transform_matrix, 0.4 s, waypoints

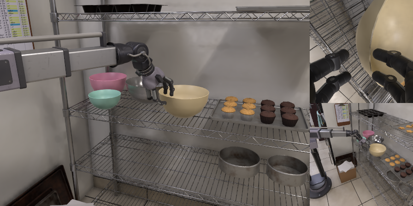R 433 788 117, 26 53 -81, 36 73 59, 32, tips 18 -24 147, 18 24 146, -18 23 146, -18 -24 146. Camera 783 -200 448, -35 88 -32, 93 37 -1
matrix: -0.899 0.356 0.256 0.433 0.438 0.728 0.527 0.788 0.001 0.586 -0.811 0.117; gripper: 0.032; thumb: 0.018 -0.024 0.147; index: 0.018 0.024 0.146; middle: -0.018 0.023 0.146; ring: -0.018 -0.024 0.146

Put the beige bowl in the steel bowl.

matrix: -0.899 0.365 0.243 0.431 0.438 0.745 0.503 0.804 0.002 0.559 -0.829 0.111; gripper: 0.021; thumb: 0.018 -0.018 0.147; index: 0.018 0.019 0.146; middle: -0.018 0.018 0.146; ring: -0.018 -0.018 0.146
